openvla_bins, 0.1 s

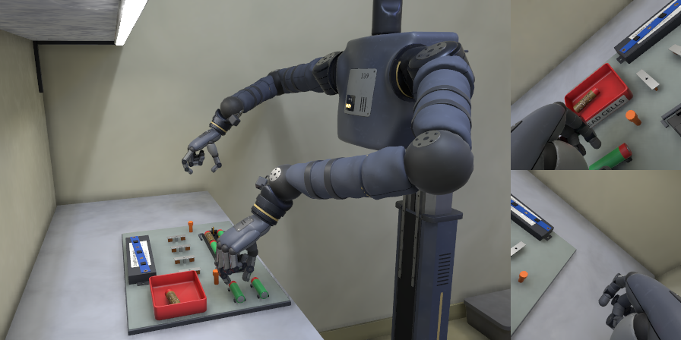R -166 8 1364, 1 97 23, -95 8 -30, 37, tips 15 11 113, 15 83 114, 7 44 74, -10 40 66, -21 39 60. L -39 219 900, 1 97 23, 95 -9 30, 12, tips 15 -27 125, 15 -66 125, 6 -43 75, -10 -40 66, -21 -39 60. Base. Camera 477, -1 -97 -23

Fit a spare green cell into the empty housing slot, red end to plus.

128 128 128 128 128 128 100 128 128 128 128 128 128 128 128 128 128 128 128 128 128 128 128 134 129 128 128 128 33 128 128 128 128 128 128 128 128 128 128 128 128 128 128 128 128 128 128
